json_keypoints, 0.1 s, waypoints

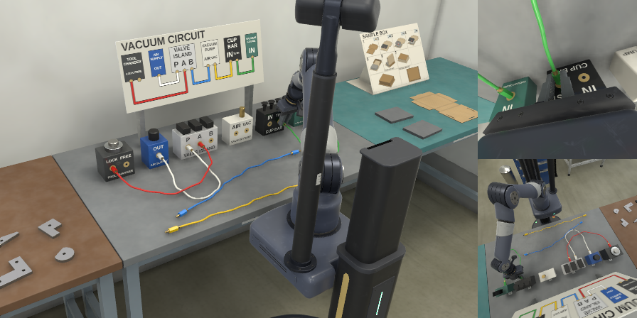R 625 -324 917, 37 1 -93, 0 100 1, 15. Base. Camera -819 902 1867, 70 -49 -52, -55 -83 4
{"arm": {"points": [581.0, -324.7, 1029.1, 625.0, -341.2, 917.3, 625.0, -306.7, 917.6]}, "base": [0.0, 0.0, 0.000]}

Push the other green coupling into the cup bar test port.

{"arm": {"points": [592.8, -324.1, 1029.6, 637.6, -333.5, 918.2, 637.5, -313.5, 918.3]}, "base": [0.1, 0.0, 0.000]}
